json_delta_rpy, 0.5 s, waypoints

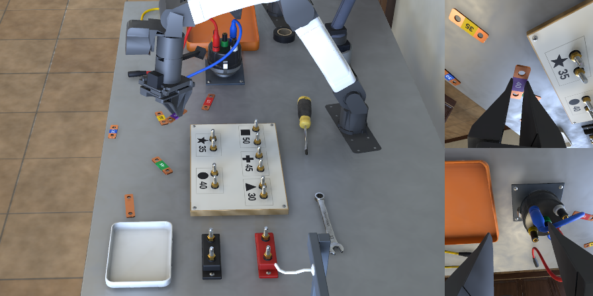R 260 -51 157, 8 5 -100, 1 100 5, 75. L 469 249 77, 14 13 -98, -62 79 2, 17. Camera 695 1608 1033, -19 -77 -61, -97 23 0

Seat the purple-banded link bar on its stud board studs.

{"left": {"position": {"x": -20.2, "y": 83.8, "z": 0.0}, "rotation": {"roll": -0.1, "pitch": 0.2, "yaw": 19.1}, "grip": 0.09}}
